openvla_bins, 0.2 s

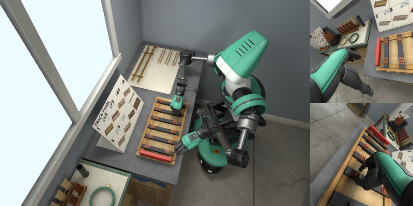R 161 67 1442, -1 63 78, -29 74 -60, 11, tips 16 27 124, 16 61 125, 7 45 64, -10 42 57, -22 41 51. L 167 231 1104, -1 60 80, 95 -24 19, 96, tips 15 12 123, 21 -106 124, 4 -106 125, -13 -107 122, -28 -104 102. Base. Camera 2046, 0 -60 -80

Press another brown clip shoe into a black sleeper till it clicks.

128 118 120 128 128 128 48 128 130 128 128 128 128 128 128 132 128 128 132 128 127 131 128 128 128 128 128 128 255 128 128 128 128 128 128 128 128 128 128 128 128 128 128 128 128 128 128
